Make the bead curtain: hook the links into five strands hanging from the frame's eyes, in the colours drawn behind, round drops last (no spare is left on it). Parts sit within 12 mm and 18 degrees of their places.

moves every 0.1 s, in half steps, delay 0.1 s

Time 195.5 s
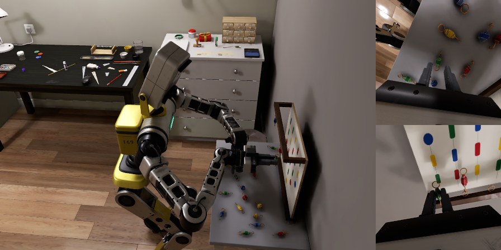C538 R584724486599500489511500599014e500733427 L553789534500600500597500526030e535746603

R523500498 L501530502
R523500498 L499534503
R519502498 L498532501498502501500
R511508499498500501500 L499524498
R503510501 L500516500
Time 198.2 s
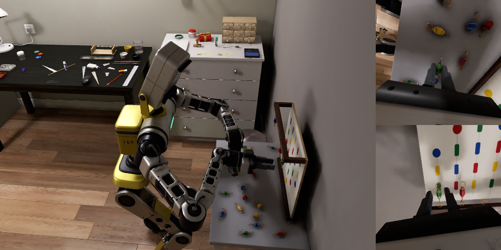C538 R581731486599513489508519598030e500730425 L555786535516599498599484505014e536743606

R483532501474492525500 L516464501504528476500
R483532501474492525500 L516466501506528475500
R483532501474492525500 L519466502506528475500
R483532501474490525500 L519466502509526476500
R484534499476490524500 L519466502511526475500
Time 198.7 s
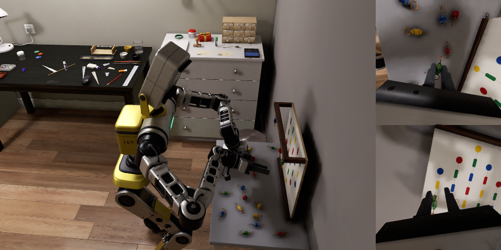C538 R576739487594534490494543590030e499726424 L560777535538592495590462477014e538736609

R484532499476488524500 L519464502511526475500
R485532500476486524500e501482497 L519464502512524474500
R485532500476486524500e504478498 L521464501512524474500
R484530499478484524500e500488500 L521464501514524474500
R485530500479484525500e502490499 L521464501514522474500
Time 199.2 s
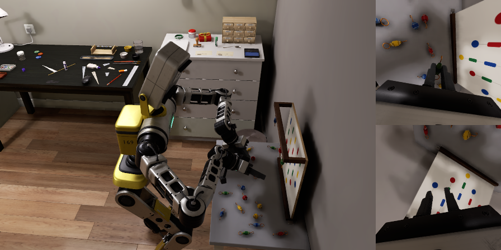C538 R571748486585552491472559576030e500722424 L565767536557582493570447453014e540729611

R485532500479482525500 L521464501517522475500
R485532500478480524500 L521464501517522475500
R485530500480480523500 L521462501519520474500
R485530500482480524500 L519464502519518474500
R485532500482480524500 L519464502521518475500
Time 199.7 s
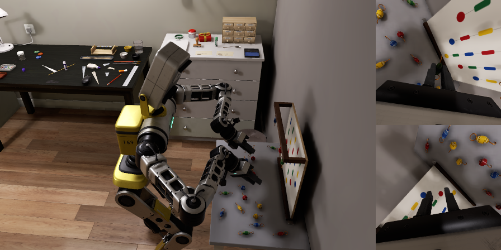C538 R567757486573568492447563556030e500720424 L571757536574566491544442432014e540721612

R485530500482478524500 L521462501521516475500
R483530501485476525500 L521462501520516473500
R484530499485476525500 L521462501520516473500
R484530499484476523500 L521462501523514474500
R485530500486476522500 L521462501523512474500
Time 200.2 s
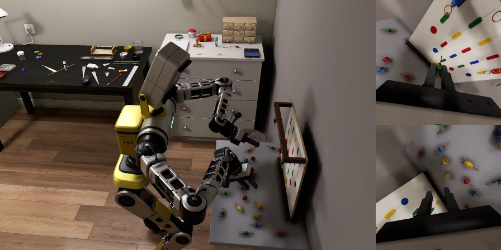C538 R563765486557582494423555532030e501719424 L576747537587548490518449416014e541714613

R485530500489476523500 L521462501525510473500e499464494
R485530500489474523500 L521462503525510473500
R485528500490472522500 L521462501525508473500
R485528500491472524500 L521462503525506473500
R487530500491472524500 L522460501525506473500
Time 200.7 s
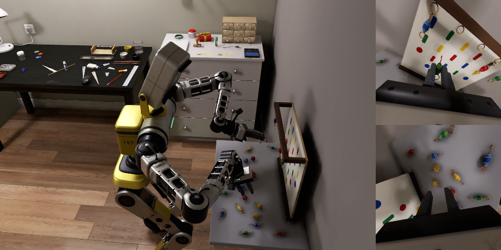C538 R559773487540592496408540506030e502718425 L582736537596527490498468405014e540705612

R487528500493472523500 L522462501526506475500
R487528500495472522500 L521464501524504476500
R487528500497472521500e511496510 L521468501522502476500
R487528500497470521500e511498510 L516476501516502482500
R489526501497470521500 L509482500512502488500
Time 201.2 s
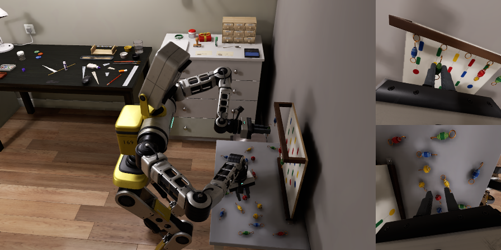C538 R555781486519598498404519479030e505719427 L588726538599506489490493401014e539699611

R489526501499472521500 L504490500
R490524498499476518500 L504496500503500497500
R493516499501482513500
R496510500502488508500
R498506501500492504500
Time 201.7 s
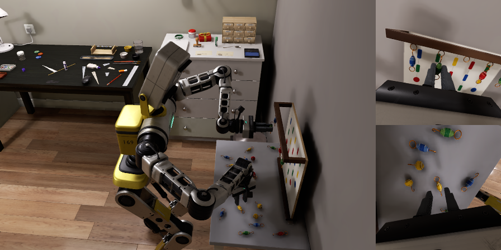C538 R552788486503600500410502456030e507721430 L590724538599500489489500401014e539697611

R500504500499496503500
hold
hold
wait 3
R499506498 L504500500
R499512498 L513500499
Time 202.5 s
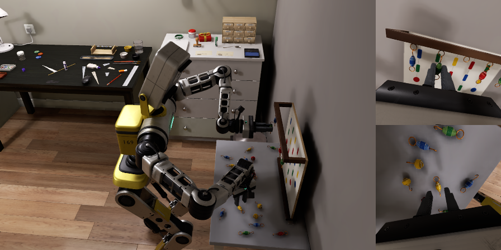C538 R552788486500600500412500453030e508721431 L589724538599500489489499401014e539697611

R500522500 L519500498
R501530502 L522500496
R501534502 L522500496
R500532500 L519502498
R500524500 L513508499
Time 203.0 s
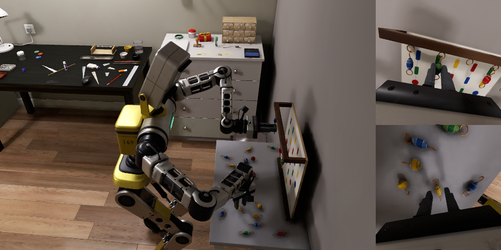C538 R552795486500600500412500453030e508724431 L594724537599500489489499401014e539698611

R500516500 L504510500
R500508500 L500508500
R500504500
L500502500
hold
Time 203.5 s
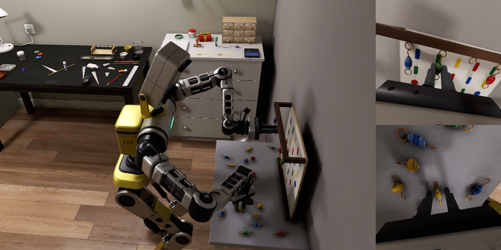C538 R552799487500600500412500453030e508726432 L596726537599500489489499401014e540699610

R500500500500500500481 L500500500500500500516
hold
hold
R500500500500500500496
R500500500500500500495
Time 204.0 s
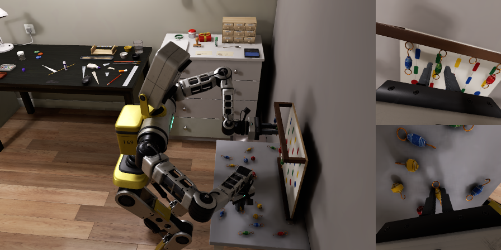C538 R552799487500600500412500453014e508726432 L596726537599500489489499401030e540699610

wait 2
R502488499499504498500 L489500501502500504500
R502474499500508496500 L477504502501500506500
R502458499500514491500 L463510506501500513500
R504452500500520487500 L456522509501500522500
R509458500501524482500 L459534512502500528500
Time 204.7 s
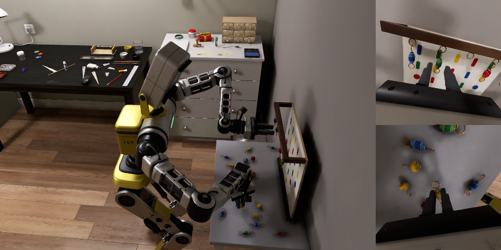C538 R552792486505600500409505460014e507724430 L590727538599508488488500401030e539698611

R510470502501528479500 L466544512503498534500e496496511
R512478501501530479500e491488491 L469550510502500537500e495496513
R513478500503528479500 L470548512502500537500
R512478501505528478500 L471550513502500537500
R513478500505528478500 L470550512503500536500
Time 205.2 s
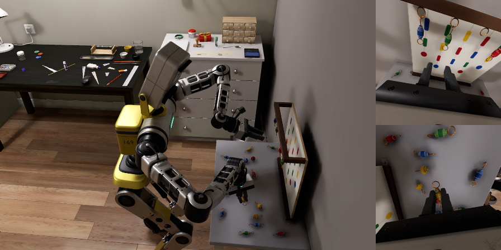C538 R556784487524597498404524485014e505721427 L581739541592539489489498401030e538698615

R513478499505528478500 L470548512503500536500
R513476500507528477500 L470546512502500537500
R513476500510528478500 L470548512502498537500
R515476500510526478500 L471546513503498536500
R515476500511526477500 L472546511503500536500
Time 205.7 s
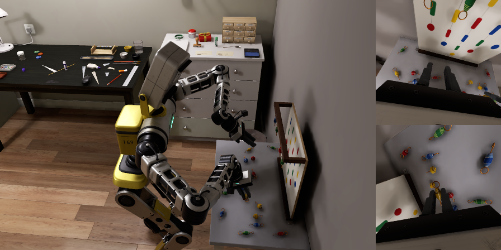C538 R559778487543590496411543513014e502721426 L572753544573567491491496400030e537700620

R515476500513526476500 L472546511503500536500
R515476500513526476500 L470546512503500536500
R515476500514524478500 L471544513503498536500
R516476501516524477500 L471544513502498537500
R517476499516522477500 L472544511502498537500
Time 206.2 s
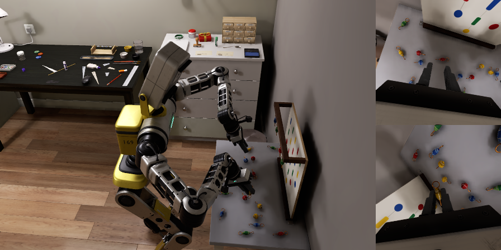C538 R563771487561579494428558539014e500723424 L564765548547588494493497400030e537704622

R515476500516522477500 L472542511503500534500
R517474499518522476500 L472540511503500534500
R516474501520520476500e497504499 L473542513503498536500
R515474500520520476500 L473542513503498536500
R515474500520518476500 L475540512503500536500
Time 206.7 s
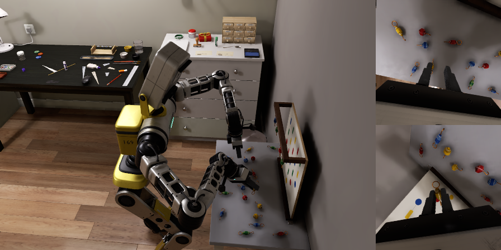C538 R568764486575565492452563562014e499725424 L557777551515599496495497400030e537710623

R516474501520516476500 L476538511505500535500e505520491
R516476501522516476500e498508501 L478536510504498533500e506518489
R517474499524516476500e496514502 L482532508505498529500
R517474499524514476500 L485524507503500521500
R517474499524514476500 L491516504502500514500
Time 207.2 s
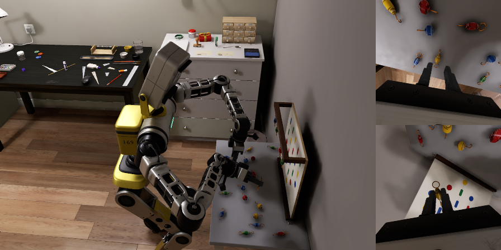C538 R572757486587548491477556580014e498728424 L551786554485599500497499400030e538716621

R515474500524512476500 L495508504502500508500
R516474501524512476500 L499504503500500504500
R517472499524510476500
R517472499524510476500
R517474499526508475500
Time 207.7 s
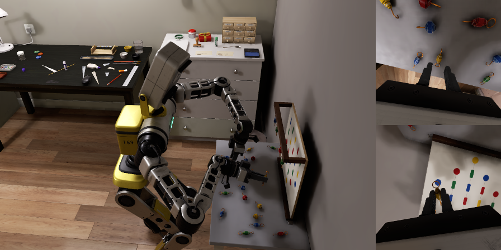C538 R577750486595530490498539592014e497733425 L550788554479598500496500400030e538718620

R518474501526506475500
R518474501527506477500
R518472501527504477500e501512506
R518476501525502477500e500508504
R515478500521502479500
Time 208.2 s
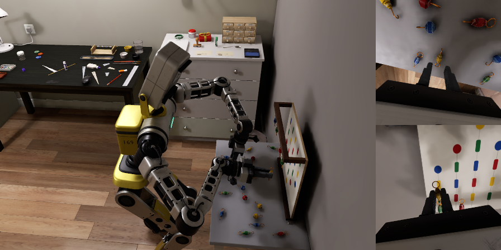C538 R582742486599510490509513599014e497738426 L550788554479598500496500400030e538718620

R511484499517502483500
R506488499513500490500
R504494500506500495500
hold
hold
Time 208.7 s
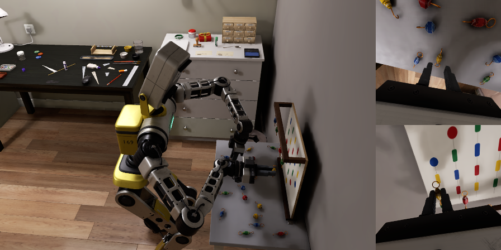C538 R584739486599501489511500599014e497740427 L550788554479598500496500400030e538718620

R500500500502500499500
hold
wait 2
R506498499 L500506500
R513498499 L500512500
R519500498 L500524500
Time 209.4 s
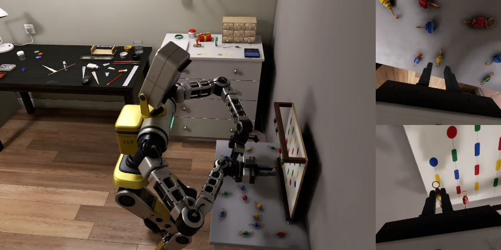C538 R584739486599500489511500599014e497740428 L550788554479598500496500400030e538718620

R523500498 L500532500
R525500497 L500534500
R521502497 L500530500
R511508499 L500522500
R502510499 L500516500
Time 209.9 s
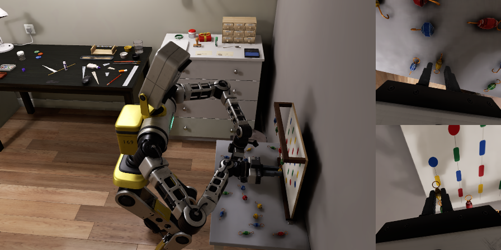C538 R590739485599500489511500599014e499740429 L550796554479598500497500400030e538722619

R497510499 L500510500
L500504500
R500502500
R500500500499500498516 L500500500500500500481
hold
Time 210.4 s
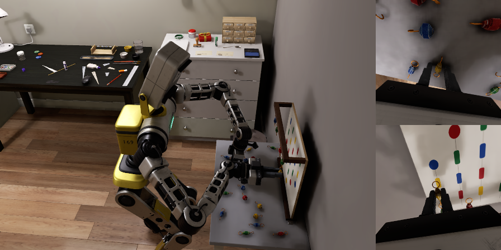C538 R590741485599500489511500599014e499741429 L550798554479598500496500400030e538723619

hold
L500500500500500500495
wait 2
R487500501499500503500 L500488500500500496500
R475502503496498506500e492490488 L502474499500500491500
R460510503492494512500e484482479 L506456495499500483500
